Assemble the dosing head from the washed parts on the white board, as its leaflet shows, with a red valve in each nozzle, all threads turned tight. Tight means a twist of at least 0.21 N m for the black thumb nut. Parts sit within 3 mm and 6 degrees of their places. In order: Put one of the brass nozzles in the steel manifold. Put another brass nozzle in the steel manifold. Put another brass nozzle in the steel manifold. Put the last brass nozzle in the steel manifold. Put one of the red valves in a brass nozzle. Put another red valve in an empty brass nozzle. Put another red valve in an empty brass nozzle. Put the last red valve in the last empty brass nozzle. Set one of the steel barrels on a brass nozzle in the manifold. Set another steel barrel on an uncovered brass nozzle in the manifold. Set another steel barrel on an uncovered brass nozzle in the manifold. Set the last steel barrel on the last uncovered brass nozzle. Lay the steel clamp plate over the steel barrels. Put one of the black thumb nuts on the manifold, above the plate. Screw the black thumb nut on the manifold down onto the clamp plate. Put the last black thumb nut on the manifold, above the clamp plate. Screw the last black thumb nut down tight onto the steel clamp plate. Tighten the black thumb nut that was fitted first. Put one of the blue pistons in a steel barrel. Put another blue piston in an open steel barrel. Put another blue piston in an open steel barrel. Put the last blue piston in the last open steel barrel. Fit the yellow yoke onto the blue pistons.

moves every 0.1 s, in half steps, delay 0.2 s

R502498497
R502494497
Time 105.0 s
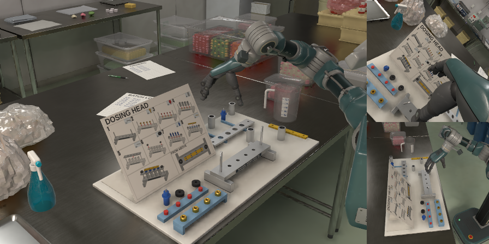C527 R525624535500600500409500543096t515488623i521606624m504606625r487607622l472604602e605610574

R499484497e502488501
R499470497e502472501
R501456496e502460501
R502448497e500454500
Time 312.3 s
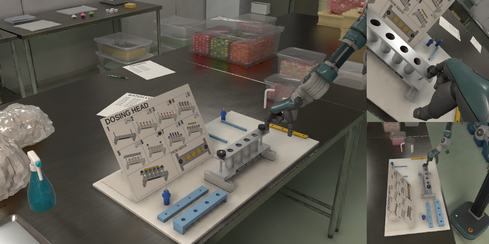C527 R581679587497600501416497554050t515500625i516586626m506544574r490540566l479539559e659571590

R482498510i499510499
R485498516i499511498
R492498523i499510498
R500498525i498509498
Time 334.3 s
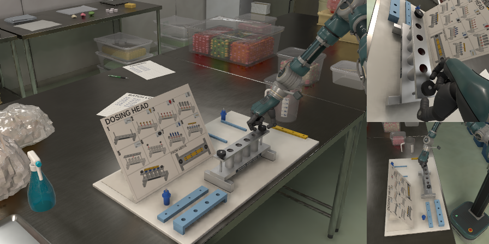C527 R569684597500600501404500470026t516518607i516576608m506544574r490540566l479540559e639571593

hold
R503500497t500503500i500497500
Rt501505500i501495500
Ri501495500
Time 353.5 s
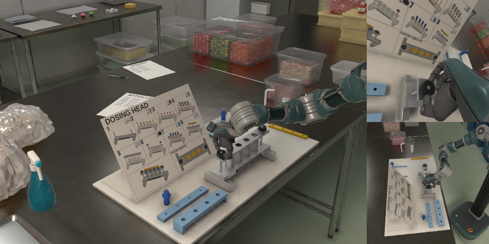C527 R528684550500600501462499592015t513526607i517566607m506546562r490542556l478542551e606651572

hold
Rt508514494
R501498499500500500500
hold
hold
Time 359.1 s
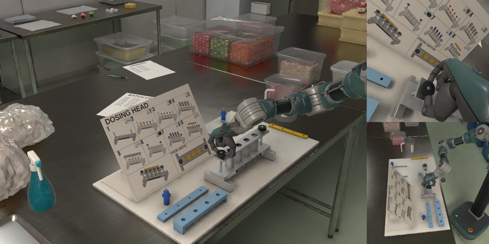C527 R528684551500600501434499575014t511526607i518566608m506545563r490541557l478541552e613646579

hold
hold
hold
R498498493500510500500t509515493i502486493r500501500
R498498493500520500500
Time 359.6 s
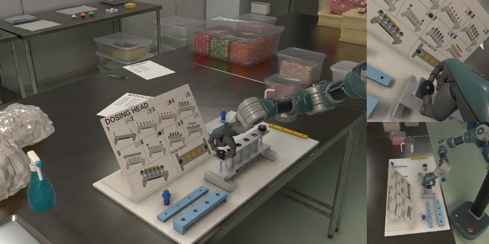C527 R528684551500600501430500571014t513526607i518566608m506545562r490542556l478542551e614646580

R500498494500528500500
R501498496500500500500
R499498496
hold
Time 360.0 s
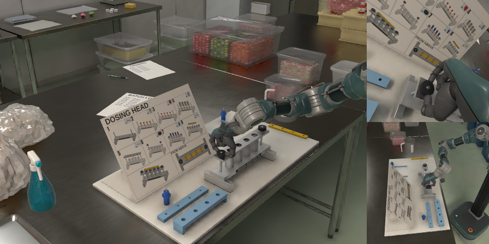C527 R528684551500600501438500579014t512526607i517565608m506545562r490543556l478542551e612648578

hold
hold
R500498497
hold
Rt508515493i502487494
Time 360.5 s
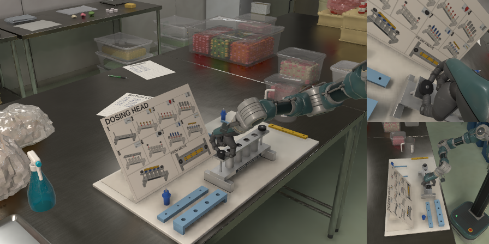C527 R528684551500600501434500575014t514526607i517565608m506545562r490543556l478542551e613647579

hold
hold
Rt504508497i501493498
Rt499500500i500501500
R497498494t499499500
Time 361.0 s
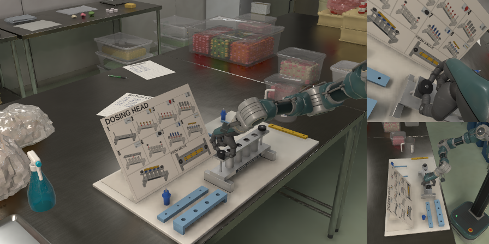C527 R529684551500600501434500575014t516526607i517565608m506545562r490543556l478542551e613647579

Rt499498500i500502500
Rt500497500i500502500
Rt500496500i500503500
Rt499492500i499509499m500499504r500499502l501498502
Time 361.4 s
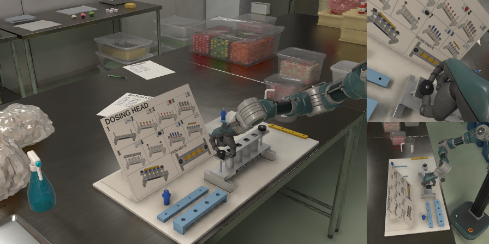C527 R528684551500600501434500575016t514525607i517567608m506545562r490543556l478542551e613647579

Rt501494500i499507500m500498507r500498506l500499503
Rt502497499m500499508r500499505l501498506
Rm500499507r500499503l500499504
R500500497500488500500m500500505r500500502
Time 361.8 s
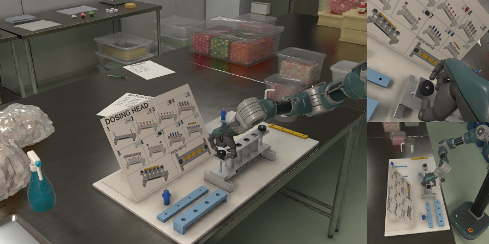C527 R528684551500600500434500575027t514517607i516575608m506544568r490541560l478541553e613647579

R499500496500466500500r500500502l500500502
R499498496500444500500t500501500r500500502
R501498496500432500500r500500502l500500502
R501498496500424500500r500500502
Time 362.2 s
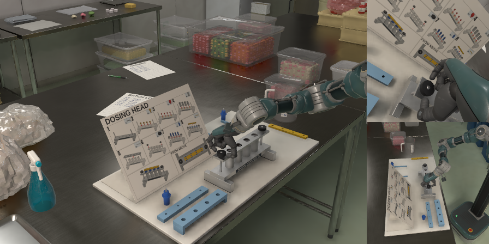C527 R528684551500600501424500565026t516518606i516575608m506543574r490541563l478540557e615645580

R500500497500420500500
R500498497500420500500r500499501
R500500497499422501500r500499501l501499501
R500498497499428501500
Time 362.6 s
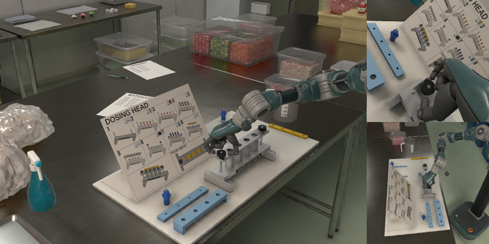C527 R527684551501600501401500517026t516519606i516575608m506544574r490541565l478540559e623636588

R500498497499434501500
R500498497499452501500
R501498499499476501500
hold
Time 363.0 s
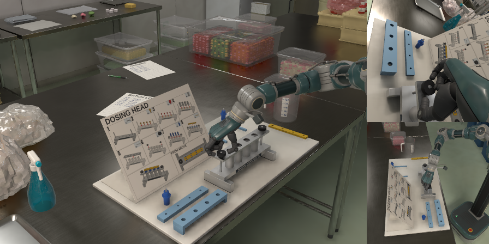C527 R527684550500600501405500469026t516519606i516575608m506544574r490540566l479539560e625629591

hold
hold
R499500496t501505500i501495500
R499502496
Ri501495500
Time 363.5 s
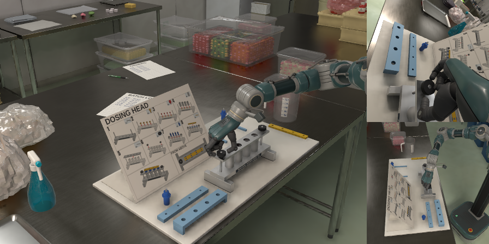C527 R527684551499600501407500463026t516519606i516575608m506544574r490540566l479539560e625628592

Ri500495500
Ri500495500
Rt500502500i500495500
Rt500503500i500500499
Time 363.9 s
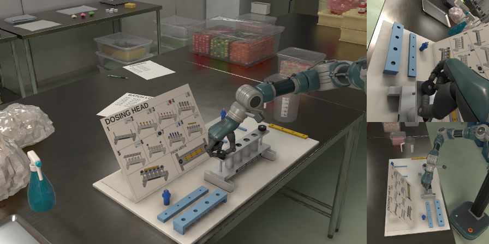C527 R527684550499600501407500464018t517524606i517569608m506544574r490540566l479539560e625628591

Rt501504500i500501499
Rt500504498i501494497m500500499r500500499l500500499
R501498496500504500500t501509496i502487495m500500497r500500497l500500497
R501498496500520500500t500509496i502486495l501500497
R503498497500538500500i502489496m500500497r500500497
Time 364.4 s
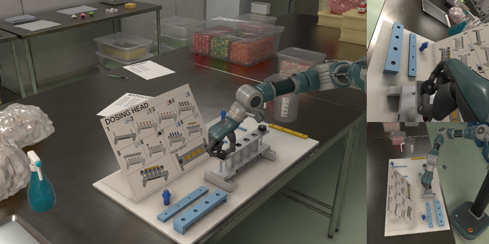C527 R527684550499600501407500464014t517526606i517568608m506544574r490540566l479539560e625628592

R504498499503552500500t501511496i502488495m500500497r500500497l501501497e501510496
R504498499503560500500t503512495i502487494m500500497
R501496499501566501500t505513495i503485494m500500497r500500497l500500498
R501496499501568501500t506514494i502485493m500500497r500500497l500500498
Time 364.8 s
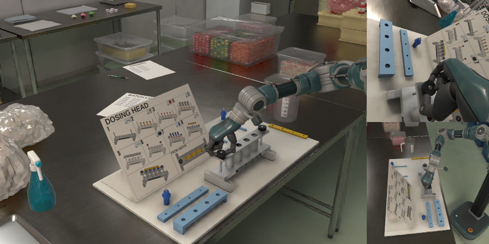C527 R527685550500600501401500485013t514527606i518565607m506544570r490540562l479539556e625630591

R503496500501556501500t508514494m500500497l500500498
R501498499500482500500t510514494i501486493m500500497r500501498l500501498
hold
Rt513514494m500501498r499501499l500501499
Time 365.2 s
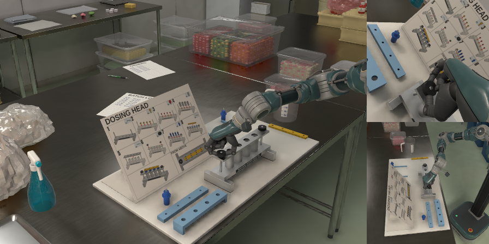C527 R527685549500600501404499527011t508528606i518565607m506544566r491540559l479540553e622636587

hold
Rm500501499r499501499l500501499
R501500499t505509496i501491496r500501499
Rt501502500i500498500r501500500l500499500
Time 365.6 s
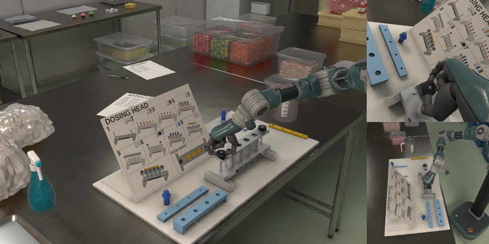C527 R527685550500600501400500510012t513528606i519565608m506545563r490541557l478541551e624633589

Rt500499500i500501500m500499501l500499501
Rt500498500r500499501
R501502499t500497500i499501500
Rt500497500i499502500
Rt501492500i499508499m500500503r500500502l501500502
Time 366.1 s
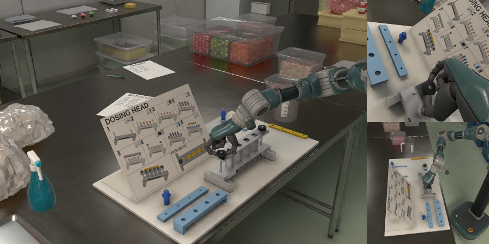C527 R527685550500600501401500510015t512526607i519567608m506544564r490541557l478540552e624633589

R501498496t501491500i498512499m500500506l500500503
R501490496t503494500i498508499m500500506r500501504l500499503
R501474496i499503500m500500506r500500504
R496464496t502500500m500500505l500500502
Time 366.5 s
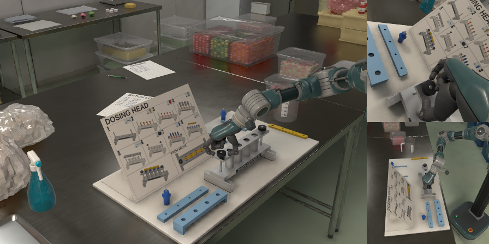C527 R527685550500600501401500511028t513517607i517577607m506544568r490540559l478540554e624633589

R484468487r500500502l501500502
R466484475500502500500t501500500i500499500r500500502
R441500463500506500500r500500502l500500502
R424514452500510500500r500500502l500500502
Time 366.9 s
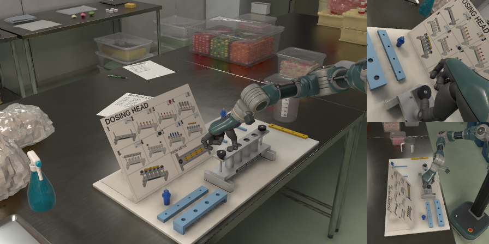C527 R525679549500600501401499511029t515517607i516578607m506544574r490541563l478540557e622633589

R416522446500512500500
R414526445501512501500
R414526445501514501500e413530435
R413530443501514501500
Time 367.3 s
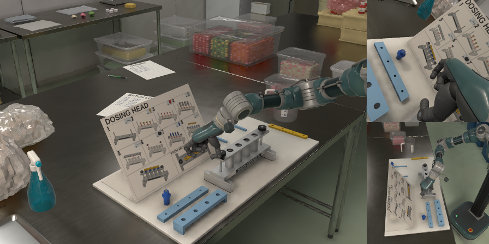C527 R509682540500600500402500517029t516517607i516577607m506544574r490541566l478539559e607641580

R413530443501514501500
R417532447501512501500
R426530453500510503500
R441530463500506503500
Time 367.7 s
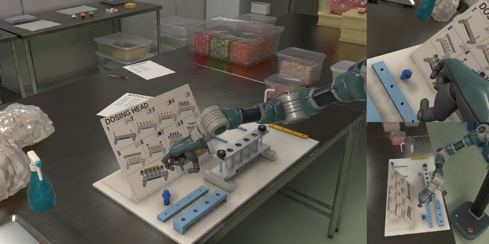C527 R491688528501600501404500527029t516517607i516577607m506544574r490541566l478539559e589647566

R467530476
R487524490
R497514497
hold
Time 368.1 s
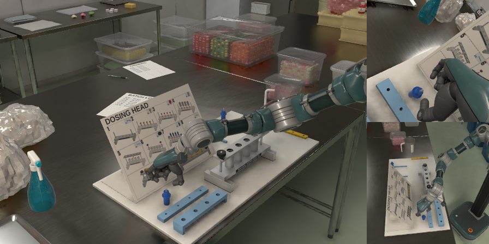C527 R481695522500600501405500530029t516517607i516577607m506544574r490541566l478539559e579649553

hold
hold
R504506499500502500500t500504500i500496501
R507514498t501505499
R507524498t501505500i501495500
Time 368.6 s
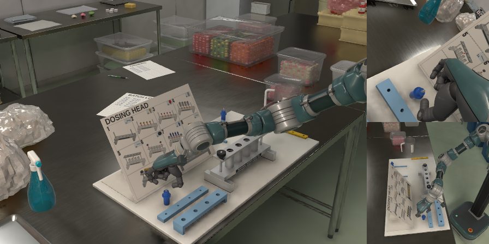C527 R481696522500600501405499530029t516517607i516577607m506544574r490541566l478539559e579649553

R504530499t501503500i501495500
R503530500t500502500i500495499
R501524499i500495500
R501514499500500500500t500501500i500495500
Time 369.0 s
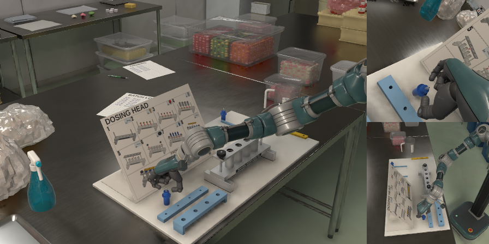C527 R482701522500600501405500531020t517522607i517571608m506544574r490541566l478539559e580651552

R503508497t501503500i501495500
Rt501504500i501495500
R501500499t501504500i501495500
R501500499t500504500i500495500
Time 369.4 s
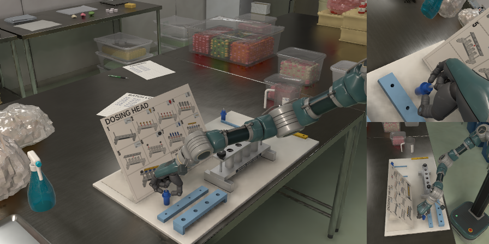C527 R482704522500600501405500531014t517525606i518565608m506544574r490541566l478539559e581652551

Rt500504500i500495500
Rt500504500i500495500
Rt500499500i500499500
Rt500502499i500497498m500500499r500500499
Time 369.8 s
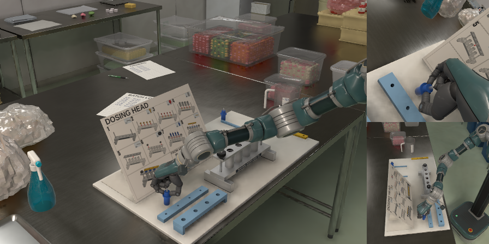C527 R482705522500600501405500531007t517529607i518559608m506544574r490541566l478539559e581652551

Rt500505497i501494496m500500497r500500497l500500498
Rt501508497i502493496l501500497
R501496499t501506497m500500497r500500497
R501486499t501507497i502490495m500500497r500500497l501501498
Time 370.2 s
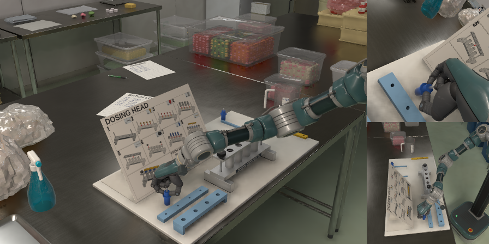C527 R482705522500600501405500531005t517531606i518559608m507544572r490541564l478540558e581652551

R504472499m500500497l500500498e496486510
R509456503t500506497i501490495m500500497r500500497l500500498e497482520
R519444512
R539436524m500500497r500501497l500501498
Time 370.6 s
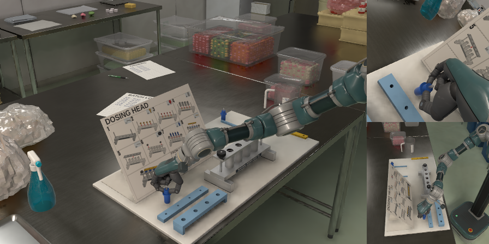C527 R482701522500600501405500531005t518532606i519560609m507544568r490541561l479540555e581651552

R559432537
R571434547m500500497r499501498l500501498
R574438550
R577444550
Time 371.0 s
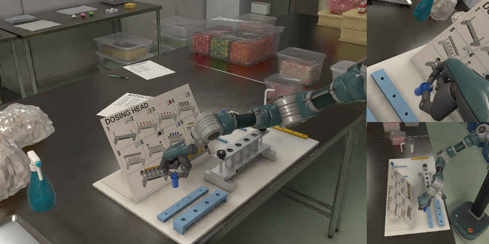C527 R490688528500600501405499531005t518532606i518560609m507544565r491541558l479541553e585648561

R579446551m500501499r500501499l500501499
R580446553
R581450551e570458563
R583452553
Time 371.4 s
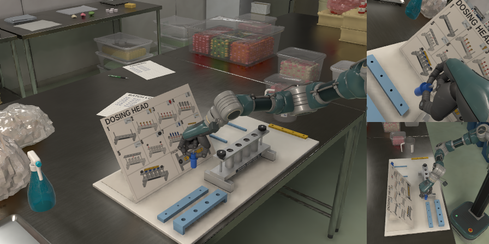C527 R505677539499600501405499531005t518532606i518560609m507544563r490542556l478542551e598644574

R583456555
R584464557500500497500
R581474554
R569496544
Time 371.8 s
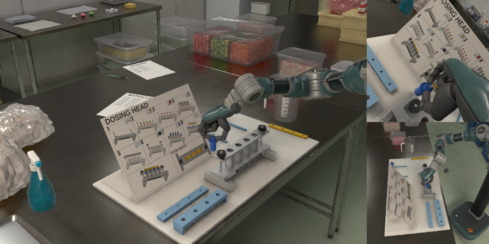C527 R522667551499600501405499531005t518532606i518560609m507545563r490542556l478542551e613635586

R553520532
R530534518
R514534505
R504520499
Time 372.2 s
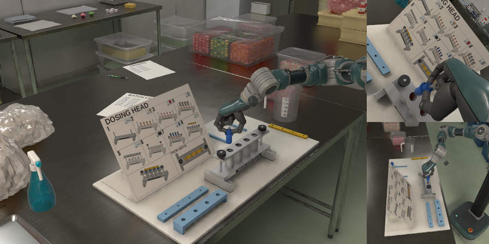C527 R535668560500600501405500531005t518532606i518560609m507545563r490542556l478542551e629625593

R500506497
hold
hold
R503500497
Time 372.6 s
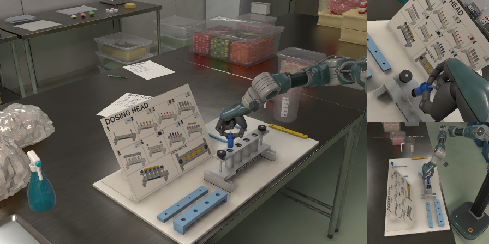C527 R535672560500600500405500531005t518532606i518560609m507545563r490542556l478542551e632625593

R503504497501500501500
R503508497
R503510497503498503500
R503510497
R503510497
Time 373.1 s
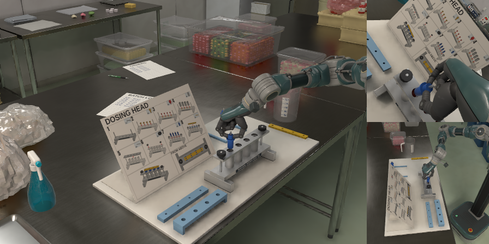C527 R536673560500600501405500531005t518532606i518560609m507545563r490542556l478542551e632625593

R503510497501500501500
R503510497
R503510497
R501510499
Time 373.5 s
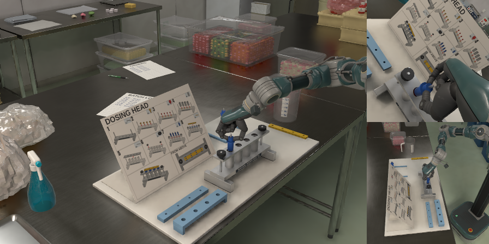C527 R536675560499600502405498530005t518532606i518560609m507545563r490542556l478542551e633625593

R500512497
R500510497t499505498i502489494r500501499
R501510496
R503510497
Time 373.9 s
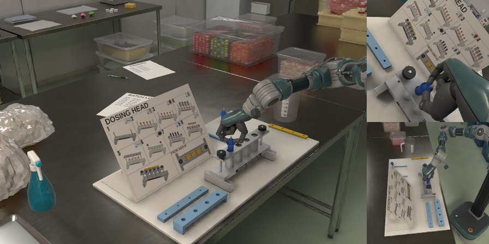C527 R536678560498600502405498530005t518532607i518560609m507545563r490542556l478542551e633626593

R503512497
R501512499
R501510499
R503510497
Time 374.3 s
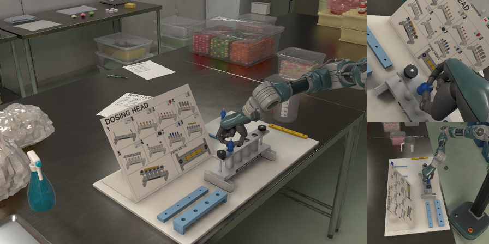C527 R536680560498600502405498530005t518532607i518559609m507545563r490543555l478542551e633627592

R503510497
R501510496
R500510497
R501506499
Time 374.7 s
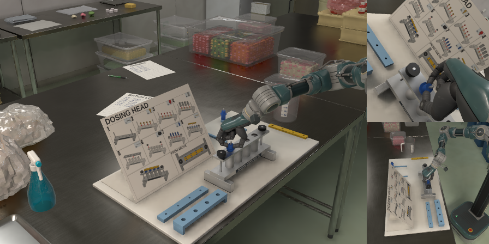C527 R536682560498600502405498530005t518532607i518559609m507545563r490543555l478542551e633628592

hold
hold
R503500497t500503498i501494497
Rt500500499i500499500
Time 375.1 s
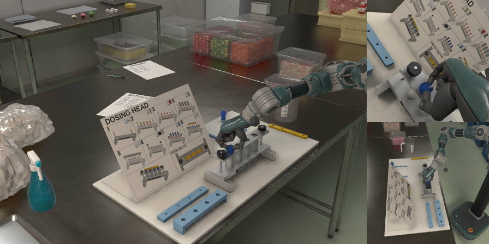C527 R536684560498600502405498530005t517532607i518559609m507545563r490543555l478542551e633629592

Rt500499500i500501500
R501500499t500498500i500502500
Rt500497500i500502499
R501496499t500496501i500502500
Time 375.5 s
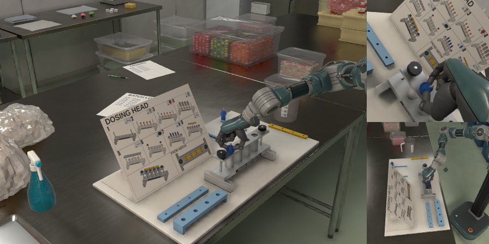C527 R536684560498600502405498530007t518531607i518561609m507545563r490543555l478542551e633629592

R501480496t499493500i499508499m500499504r500498504l501498502
R501460496t500496500i499507500m500498507r500499503l500499503
R500438497t500499499i499504499m500498507r500498507l501498506
R501426499m500500506r500499504l500500504
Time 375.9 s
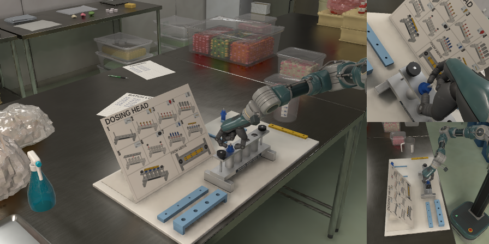C527 R536682560499600502405498530015t517525607i518566608m507544565r490542557l478541552e633628592

R501434499m500501504l500500502
R501454496m500501503r500500502l500500502
R501476496
Rr500500502
